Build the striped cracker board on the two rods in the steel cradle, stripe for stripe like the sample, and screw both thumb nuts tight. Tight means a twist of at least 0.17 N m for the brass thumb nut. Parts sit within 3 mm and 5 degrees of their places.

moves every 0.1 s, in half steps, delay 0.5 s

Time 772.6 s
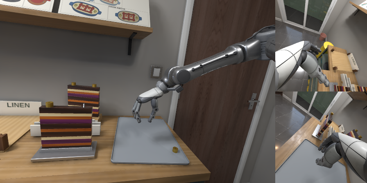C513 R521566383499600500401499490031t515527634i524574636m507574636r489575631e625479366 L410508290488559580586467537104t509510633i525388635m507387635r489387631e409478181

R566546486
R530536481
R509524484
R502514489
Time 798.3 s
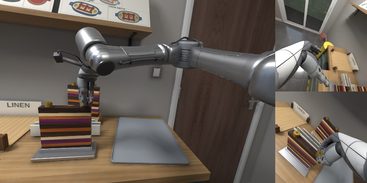C513 R454546370499600499479501598017t516534634i525568635m506565634r489563631e543491376 L410508289488559580586467538104t509510633i525388635m507387635r489387631e409478181

R504498501500386503500t499494500i500503500m501507501r500508500
R503498503499386501500t500497500m501503501
R503498503497390503500m500501501e547500507
R503498503497396503500t500501500
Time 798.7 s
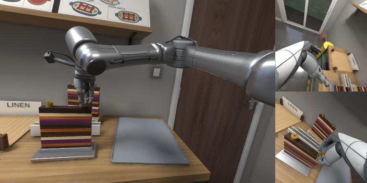C513 R453546370501600500458501591021t516532634i525570635m506568634r489566631e551492379 L410508289488559580586467537104t509510633i525388635m507387635r489387631e409478181

R503496503497400503500
R501496501499402501500e475534501
R500496500496400502500
R501498499496396499500
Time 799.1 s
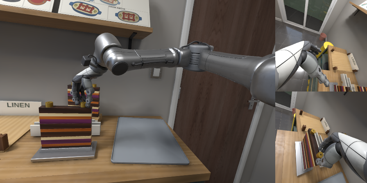C513 R454546370502600501409501541032t515527634i525574635m507575635r489574631e564493382 L410508289488559580586467537104t509510633i525388635m507387635r489387631e409478180

R501498499497390500500t500501500m500498500r500498500
R501498496497386500500t501505500i500496500m500495500r500495500
R501498496499392499500i500493500
R500498494499430499500t501504500m500495500r500495500
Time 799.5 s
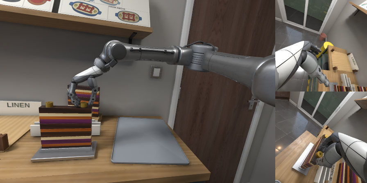C513 R454546370500600502405501469031t515527634i525574635m506575635r489575631e565495383 L410508289488559580586467538104t509510633i525388635m507387635r489387631e409478181

R503498494500480497500t501503500i500501500m500495500r500495500
R507498498501540496500t501503500e529494512
R507498501500586497500t500505498i500496499m500499499r500496500
R507498501500610500500t502518494i499487497m500496498r500499500
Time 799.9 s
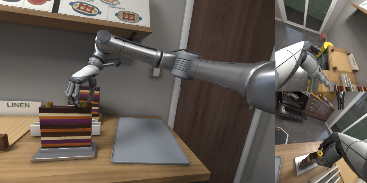C513 R454546371498600500462500408026t515530634i525572635m506571635r489571631e543504378 L410508290488559580586467538104t509510633i525388635m507387635r489387631e409478181

R507498498499614501500t503528489i498481495m500493497r500497500e602472524
R504498496500610503500t503527489i497482494m500493497
R503498494500606503500t502525490i497482494m500495498
R501498493500604503500t502522491i497483494m500497499r500498500
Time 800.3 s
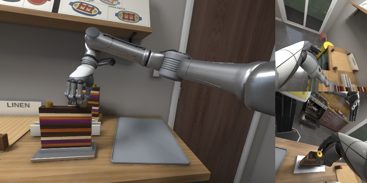C513 R454546370500600501462501407019t516534634i525571635m506566635r489566631e548503379 L410508289488559580586466537104t509510633i525388635m507387635r489387631e409478181

R500498494500602503500t501520493i498485495m500499500r500499500
R497498495500606503500t501518494i498487496
R497500495501610501500t501516495i499488496m501500500
R497500495501614501500t501514496i499489497m500501501
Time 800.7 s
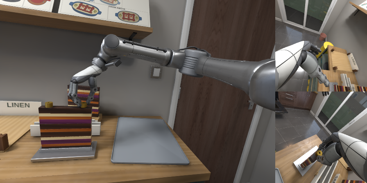C513 R454546371501600501412501453012t516537633i525569635m506563634r489563631e562498383 L411508289488559580587467537104t509510633i525388635m507387635r489387631e409478180

R494500495501614501500t500512496i499491497e413492481
R494500495503614500500t500506498i499496499
R494500495503614497500t500501500i499501500m500500499
R496500496503586497500t500501500r500501500
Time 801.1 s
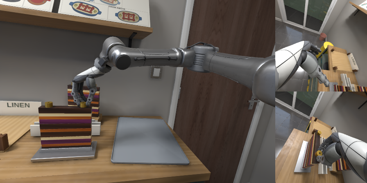C513 R455546370501600500403501525013t516536633i525568635m506562634r489562631e567494383 L411508290488559580587467537104t509510633i525388635m507387635r489387631e409478181

R496500496503542497500t500501500i500501500m500501500
Rt500501499i500501500m500501500r500502500
Rt500500499i500502500m500502500r500502500
Rt499496499i500506500m501507500r500506500
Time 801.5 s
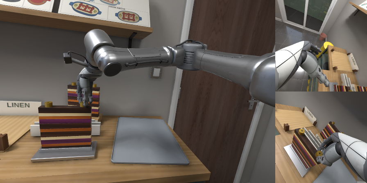C513 R455546370499600499452500588014t516535634i525567635m506563634r489562631e552493379 L411508290488559580587467538104t509510633i525388635m507387635r489387631e409478181

R500500497500492500500t499494500i500506500m501511501r500510500
R500500497499456501500i500504500m501511501r500510500e538500515
R503500500499414501500i500501500m500505501
R509498502499392501500i500499500m500500501
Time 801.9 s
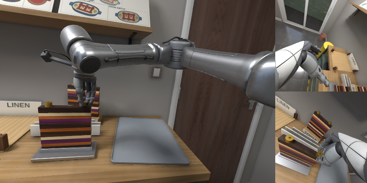C513 R454546370500600500489500599018t516533634i525569635m506564634r489563631e541493376 L410508289488559580586467538104t509510633i525388635m507387635r489387631e409478181

R509496502500386503500e591510525
R506496503500386503500e583504518
R504498501499388501500t500501500m500499500
R501498501497392503500
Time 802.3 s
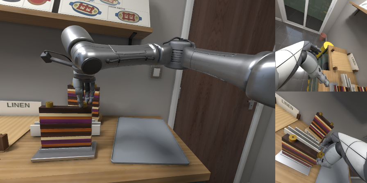C513 R453546369501600500468500595032t515527634i525575635m507576635r489573631e548493378 L410508289488559580586466538104t509510633i525388635m507387635r489387631e409478181

R501496501497398503500
R502496504497402503500
R501496501496402502500e465542501
R501498499497398500500
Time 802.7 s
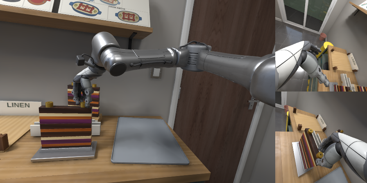C513 R454546370501600501414501551032t515527634i525574635m507575635r489575631e562493382 L411508289488559580587467537104t509510633i525388635m507387635r489387631e409478181

R501498499497392500500
R501496499497388500500t500502500i500497500m500497500r500497500
R500498497499384499500t501505500i500495500m500495500r500495500
R500498494499406499500t501504500i500495500m500495500r500495500
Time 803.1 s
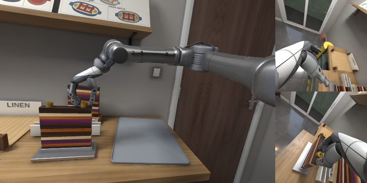C513 R454546370500600501404501472030t515527634i525574635m507574635r489575631e564496383 L410508289488559580586467538104t509510633i525388635m507387635r489387631e409478181

R500496494499448499500i500495500m500495500r500495500
R505498497500504497500t500503501i500495500m500495500r500495500e494494497
R506498500501560499500e556490521
R507498501501598499500t501504500i500501500
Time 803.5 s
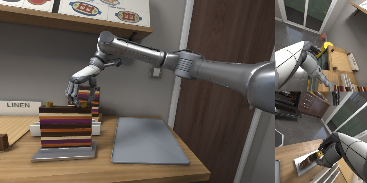C513 R454546371499600500451500413028t515528634i525573635m507573635r489573631e546504379 L410508290488559580586467538104t509510633i525388635m507387635r489387631e409479181

R508498500500612500500t501508497i499495498m500498499r500496500
R507498498499612501500t501516494i498489496m500496498r500495500
R503498497499608501500t501515495
R501496496500606503500t501514496i499488497m500495498r500497500
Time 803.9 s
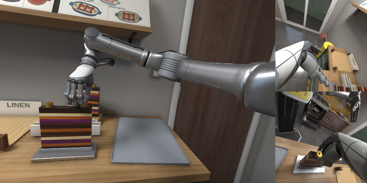C513 R453546370500600500477500403019t515532634i525568636m507567636r489568631e540505377 L410508289488559580586466538104t509510633i525388635m507387635r489387631e409478181

R503496494500604503500t501515496
R501498493500604503500t501515495
R500498494500608503500t501514496i498491497m500498499
R498498496503612503500t501512497i498492498m500499500e450498493
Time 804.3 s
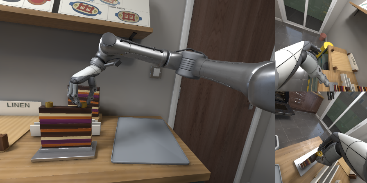C513 R454546371501600501413502451015t516535634i525567635m507565635r489562631e563499383 L410508289488559580586467538104t509510633i525388635m507387635r489387631e409479180

R498498496503614500500t501511497i498493498
R497498495503614500500t500508498i499495499m499500500
R496498496503614500500t500503499i500498499m500500499e393492469
R496498496503606500500t500501500i501500500
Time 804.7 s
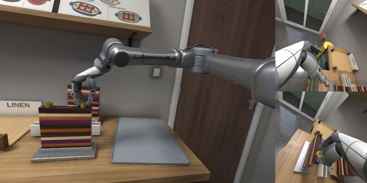C513 R454546370501600499403501524014t516533634i526565636m507563634r489560632e566496383 L411508289488559580587467537104t509510633i525388635m507387635r489387631e409479181

R497498495503570497500t500500499i500501500m501501500r500501500
R498500496503522497500i500501500r500502500
R501498499501460499500t500500499i500502500m500501500e526498510
R503498500500414500500t500498500i500504500m500502499r500504500
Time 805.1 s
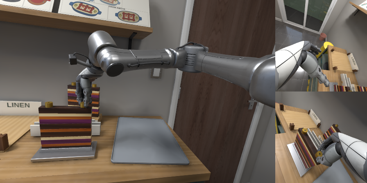C513 R455546370500600499450500586016t516533634i525566636m506563635r489560631e550494379 L411508290488559580586467538104t509510633i525388635m507387635r489387631e409478181

R507496501499392501500t499494501i500507500m500508500r500508500
R507498501499386501500t499494501m500509500r500509500e595510526
R504498501499386501500t499497500m500507501r500510500
R504498501497386503500t500501500m500502501
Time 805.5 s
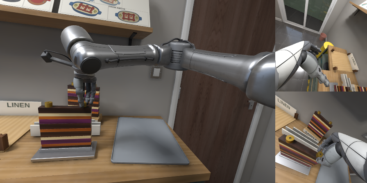C513 R453546370500600500484500599019t515531634i525567636m507566635r489561631e544493377 L410508289488559580586467538104t509510633i525388635m507387635r489387631e409478181

R503496503497390503500
R503496503497396503500m500499500
R501496501497398503500
R501496501497398503500
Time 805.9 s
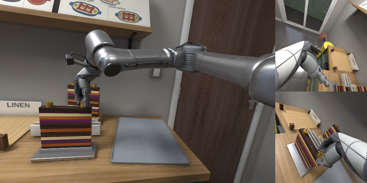C513 R454546370502600501420501560032t514525635i525573636m507574635r489570631e561495382 L411508289488559580586467538104t509510633i525388635m507387635r489387631e409478180

R500496500496394502500
R501496499497388500500t500501500i499498500m500499500r500499500
R500498497497386500500t501505500i499495500m500496500r500496500e389528474
R500498497499386499500t501506500i500494500m500495500r500495500
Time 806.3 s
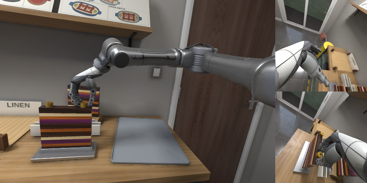C513 R454546370501600501400501496031t515527634i525574636m507575636r488575631e567495383 L410508289488559580586467538104t509510633i525388635m507387635r489387631e409478181

R500496494499414499500t501505500i500494500m500495500r500495500
R503498494499458499500t501505500i500499500m500495500r500495500
R505498497500516497500t500503499i500497499m500499500r500494500
R507498501501570499500t501512496i499492497m500498498r500495500e567490525
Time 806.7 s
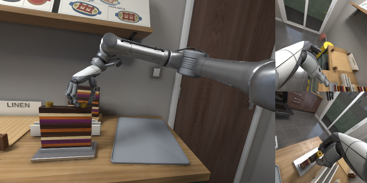C513 R454546371499600501438500422030t515527634i525573636m507574635r488574631e551502380 L410508290488559580586467538104t509510633i525388635m507387635r489387631e409478181

R507498501501602499500t502519493i498487496m500496498
R507496498500614500500t502519493i498487496
R504496496499612501500t501519493i498485495
R504496496500604503500t501519493e568458507
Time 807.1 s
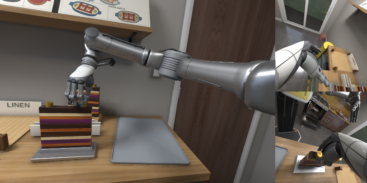C513 R453546370499600500480499402019t516533635i525569636m507568635r489568632e541504377 L410508289488559580586466538104t509510633i525388635m507387635r489387631e409478181

R501496496500600503500t501519494i498484495m499497499r500498500
R501498493500598503500t501518494i498485495
R501498493500600503500t501517494i498486495m500498499e500518503
R500498494500604503500t501516495i498489497m501500500
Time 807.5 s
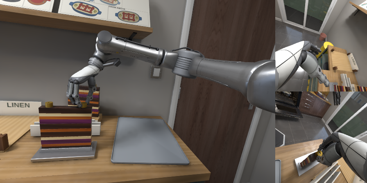C513 R454546371501600501421502439014t516536633i525568636m507565634r489564631e561498382 L411508289488559580586467537104t509510633i525388635m507387635r489387631e409478180

R497498497501610501500t501515495i498490497m500501500
R496496496503614500500t500514496
R494498495503616500500t500510497i499493498e407492478
R494498495503614500500t500504499i500497499e393492469
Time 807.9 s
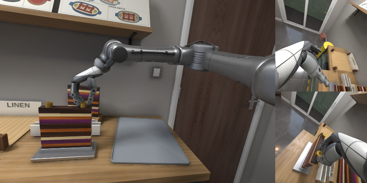C513 R454546370501600500400501497014t516535634i525567635m506564634r489562632e567492382 L411508289488559580586467537104t509510633i525388635m507387635r489387631e409478181

R495498493503606500500t500501500i500501500m501500500e393494464
R497500495503570497500t500500499i500501500r500501500
R500500497503528497500t500500499i500501500m501501500r500502500
Ri500502500
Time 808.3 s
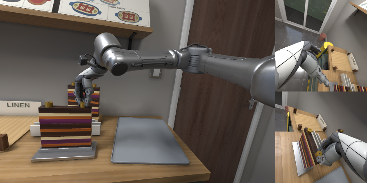C513 R455546370500600499434501575015t516535634i525567636m506565634r489562631e555495381 L411508290488559580586467538104t509510633i525388635m507387635r489387631e409478181

Rt500499500i500504500m500502499r500504500
Rt499495500i500506500m499506500r500508500
R501498499500480500500t499494501m499507501r500510500
R503500500500438500500t499496500r500508500
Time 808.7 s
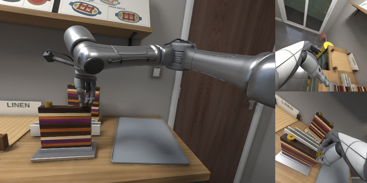C513 R454546370500600500488500599019t516532634i525568636m507567634r489562631e541494376 L410508289488559580586467538104t509510633i525388635m507387635r489387631e409478181

R504500501499402501500m500502501e584508529
R509498502499388501500
R509496502499386501500
R506498503499386501500e575508516
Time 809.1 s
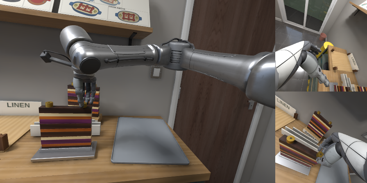C513 R454546369500600500487500599026t515529634i525573636m507571634r488569631e542494376 L410508289488559580586467538104t509510633i525388635m507387635r489387631e409478181

R503498503497388503500
R501498501497392503500
R501496501497396503500
R503496503497398503500
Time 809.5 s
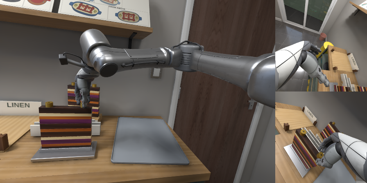C513 R454546370501600501428500569031t515527634i525574636m506575635r488575631e559495382 L410508289488559580587467537104t509510633i525388635m507387635r489387631e409478181

R501496501496396502500
R500496500497392500500
R500496497497388500500t500501501i500497500m500498500r500498500
R500498497497386500500t501504501i500494500m500495500r500495500e386526468
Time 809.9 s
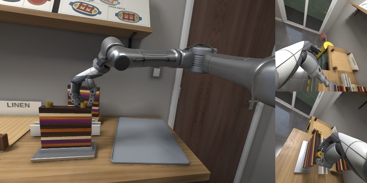C513 R454547370501600501400501507031t515527634i525574636m506574635r488575631e567495383 L410508289488559580586467538104t509510633i525388635m507387635r489387631e409478181

R501498496497392500500m500495500r500495500
R501496496499430499500t501506500i500494500m500495500r500495500
R501496496500480497500t501506500i499499500m500495500r500495500
R506498500500540497500t500503499i499497499m500499500r500495500
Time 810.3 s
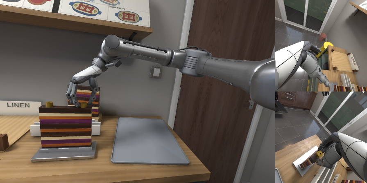C513 R454546371500600501429501430031t515527634i525574636m506574635r488575631e554502381 L410508290488559580586467538104t509510633i525388635m507387635r489387631e409478181

R507498501501586499500t501509497i499493498m500499499r500495500e584486529
R507498501500608500500t501514495i499490497m500498498
R507496498499614501500t501516495i499490497m500497498
R504498496500610503500t501517495i498488496m500497499
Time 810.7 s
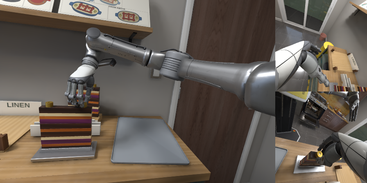C513 R454546370499600500480499402022t515531635i525569636m506569635r488569631e540504377 L410508289488559580586467538104t509510633i525388635m507387635r489387631e409479181

R501498496500606503500t501519494i498486495m500497499
R501498496500602503500t501520493i498485495m500496499r500499500
R501498493500600503500t501519493e514498502
R500498494500602503500t501518494i498487496
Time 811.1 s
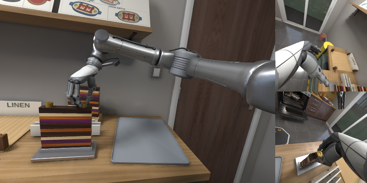C513 R454546371501600501437501423016t516535634i525568636m506566634r488563632e553501381 L410508289488559580587467537104t509510633i525388635m507387635r489387631e409479180

R497498495501608501500t501517494i498488496m500498499r500499500
R497498495501612501500t501516495i498489497m500499500
R495498493503614500500t500515495i498490497
R497498495503614500500t500508498i499495499
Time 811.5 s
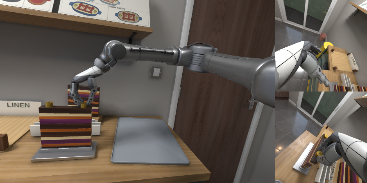C513 R454546371501600500400501497014t516535634i526567635m506565634r488562632e567494383 L411508289488559580587467537104t509510633i525388635m507387635r489387631e409479181

R496498496503614500500t500501500i500500499m500499500
R496500496504590498500t500499500i500501500m500501500r500501500
R497498495503546497500r500502500
R500498497501490499500i500501500m500501499r500503500
